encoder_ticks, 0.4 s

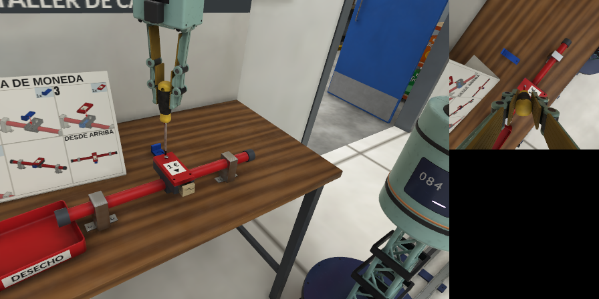R joints 36 40 101 0 39 -66, 663 -468 1112, 0 0 -100, -49 87 0, 32. Torso joints 286. Base. Camera 980 128 1420, -55 -63 -55, -80 59 12
2463,2501,3192,2048,2497,1302,32,286,0,0,2048

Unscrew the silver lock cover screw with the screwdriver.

2464,2499,3194,2051,2499,1750,0,286,0,0,2048
